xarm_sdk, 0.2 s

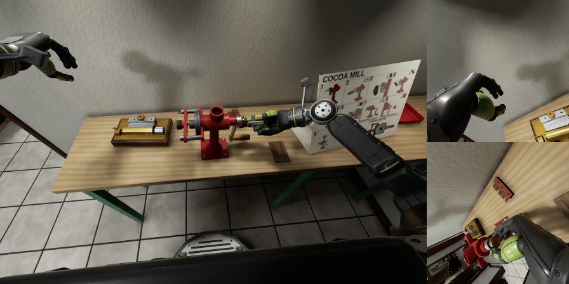R 480 -155 163, -1 100 0, 50 1 -87, 20, tips 15 28 124, 25 64 126, 6 62 125, -10 43 56, -22 42 51. L 532 332 342, 46 0 -89, -89 -1 -46, 20, tips 15 -29 124, 24 -64 125, 6 -64 125, -10 -40 66, -21 -39 60. Base. Head -5 54. Camera 95 -6 585, 58 -5 -81, -9 -100 0
right.set_servo_cartesian([479.6, -155.3, 163.0, -89.7, -30.0, 0.4])
right.set_gripper_position(176)
right.move_thumb(14.7, 28.0, 124.3)
right.move_index(24.6, 63.5, 125.9)
right.move_middle(6.0, 62.1, 125.1)
right.move_ring(-10.5, 43.2, 55.7)
right.move_little(-22.0, 41.7, 50.6)
left.set_servo_cartesian([531.9, 331.7, 342.1, -152.3, -0.4, -89.7])
left.set_gripper_position(176)
left.move_thumb(15.0, -29.3, 124.3)
left.move_index(23.8, -63.9, 125.1)
left.move_middle(6.3, -64.4, 125.1)
left.move_ring(-9.9, -39.9, 66.2)
left.move_little(-20.9, -39.3, 59.8)
base.move(0.0, 0.0, 0.0)
head.move(-5.1, 54.0)

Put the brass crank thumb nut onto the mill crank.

right.set_servo_cartesian([479.3, -150.9, 163.0, -89.7, -30.0, 0.4])
right.set_gripper_position(40)
right.move_thumb(16.7, 42.9, 120.2)
right.move_index(22.0, 53.5, 122.8)
right.move_middle(5.9, 56.8, 123.1)
right.move_ring(-10.7, 43.5, 55.5)
right.move_little(-21.5, 41.7, 50.6)
left.set_servo_cartesian([531.7, 331.7, 342.1, -152.3, -0.4, -89.7])
left.set_gripper_position(178)
left.move_thumb(14.8, -28.9, 124.2)
left.move_middle(6.3, -64.2, 125.0)
left.move_ring(-10.0, -40.0, 65.8)
left.move_little(-21.4, -39.5, 59.5)
base.move(0.0, 0.1, 0.0)
head.move(-5.2, 53.9)
